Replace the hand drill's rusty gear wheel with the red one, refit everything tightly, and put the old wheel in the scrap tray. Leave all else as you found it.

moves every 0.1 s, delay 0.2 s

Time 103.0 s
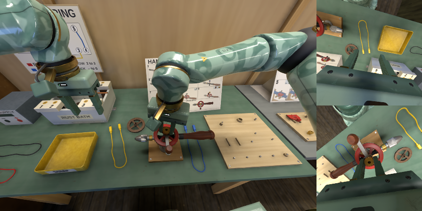C544 R508583305500600500407500537025e579519314 L447562308500600500400500494061e388514267 E488544

R501500499499560500500
R501500499499560500500
R501500499500559500500
R501500499500560500500
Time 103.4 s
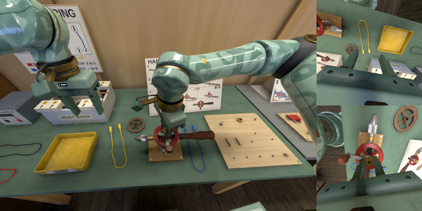C544 R507583305500600500460500592025e579524315 L447562308500600500400500494061e388514267 E488544

R501500499499560500500
R501500499499560500500
R501500499499561500500
R501500499499561500500
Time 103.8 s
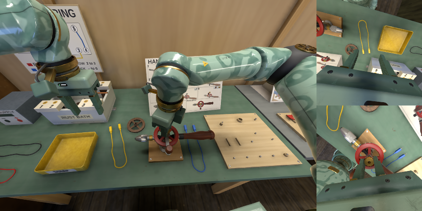C544 R507583305500600500556500583025e579528316 L447562308500600500400500494061e388514267 E488544

R501500499499560500500
R501500499500560500500
R501500499500560500500
R501500499500560500500
